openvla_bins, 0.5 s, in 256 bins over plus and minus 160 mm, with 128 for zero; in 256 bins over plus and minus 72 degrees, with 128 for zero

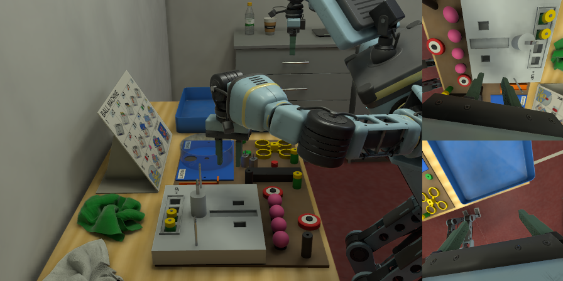R 321 -365 1775, 3 91 42, 16 -42 89, 110. L 48 54 1190, 3 91 42, -96 -9 26, 39. Base. Camera 728, -3 -90 -42

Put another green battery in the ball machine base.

128 128 128 128 128 128 255 203 127 177 128 130 130 90 128 128 128
